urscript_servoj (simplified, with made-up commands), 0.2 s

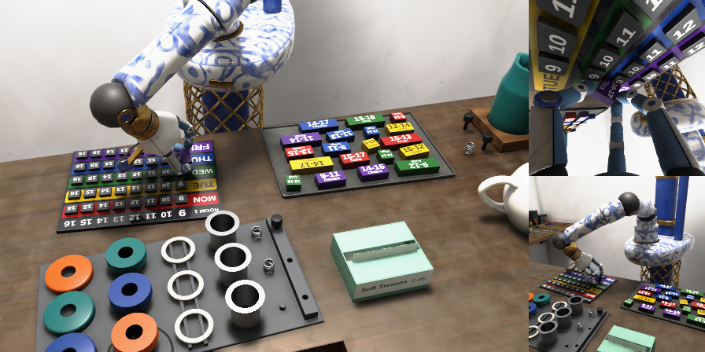R joints -24 73 -58 84 54 98 119, 448 -22 47, -55 30 -78, -83 -31 46, 27, tips 0 -45 147, 8 5 147, -9 5 147. Torso joints 495. Base. Camera 1272 171 706, -75 -2 -66, -4 100 1
servoj([-0.4175, 1.2799, -1.0181, 1.4746, 0.9493, 1.7141, 2.0760])
rq_move(207)
set_thumb([0.000, -0.045, 0.147])
set_index([0.008, 0.005, 0.147])
set_middle([-0.009, 0.005, 0.147])
set_torso([0.495])
set_base([0.000, 0.000, 0.0000])

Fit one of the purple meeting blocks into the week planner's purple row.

rq_move(216)
set_thumb([0.000, -0.037, 0.147])
